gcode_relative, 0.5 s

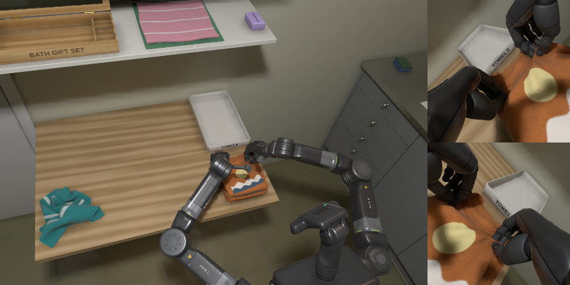R 668 -33 64, 2 9 -100, 96 28 4, 0, tips 16 44 121, 20 59 125, 4 59 125, -13 55 122, -28 57 110. L 663 95 61, 5 -9 -99, -91 40 -9, 0, tips 16 -51 119, 23 -56 125, 4 -53 123, -13 -52 122, -28 -54 109. Base. Camera -48 537 1244, 56 -30 -77, -36 -93 9

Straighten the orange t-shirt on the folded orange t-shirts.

T1 G91 G1 X-0.2 Y0.2 Z1.6
T1 M100 (thumb) -0.1 0.9 -0.2
T1 M100 (index) 0.2 -0.9 -0.5
T1 M100 (middle) 0.0 -1.2 0.0
T1 M100 (ring) -0.1 -1.1 -0.1
T1 M100 (little) -0.1 -1.2 0.0
T2 G91 G1 X0.2 Y0.6 Z1.9 A-0.1 B-0.1 C0.1 S0.3
T2 M100 (thumb) -3.1 19.8 13.2
T2 M100 (index) 1.2 -6.9 6.5
T2 M100 (middle) -0.4 1.9 3.8
T2 M100 (ring) 1.0 4.7 0.0
T2 M100 (little) -0.1 4.6 0.0
